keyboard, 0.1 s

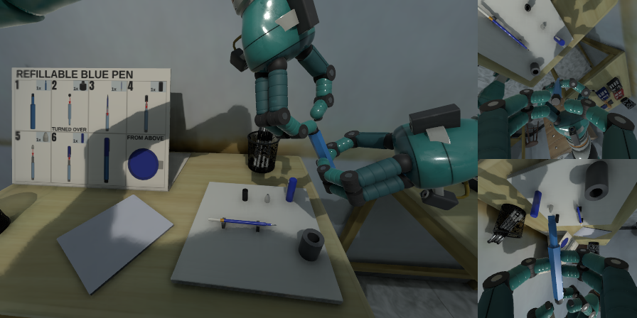R 120 143 214, -76 47 45, -43 16 -89, 9, tips 0 -15 130, 12 10 129, -12 11 130. L 97 82 217, 48 87 -9, 71 -33 62, 18, tips 0 18 130, 12 -17 131, -12 -17 131. Base. Head 6 32. Camera 297, 0 52 85, 100 0 0

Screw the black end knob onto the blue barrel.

R> x9 L> a11 r2 w1 q2 j1 x1
